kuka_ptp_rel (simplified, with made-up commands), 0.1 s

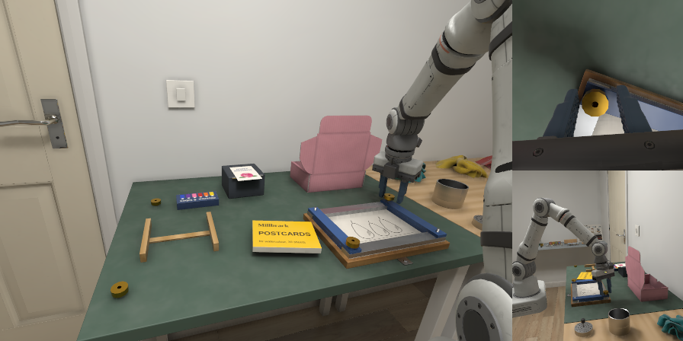R joints 37 24 108 -8 41 -137, 469 -332 56, 5 -15 -99, -96 -27 0, 40. Torso joints 377. Camera 28 327 376, 84 -41 -35, -43 -90 4

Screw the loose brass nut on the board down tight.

PTP_REL {A1 0.64, A2 0.63, A3 -1.25, A4 2.17, A5 2.23, A6 -2.13}
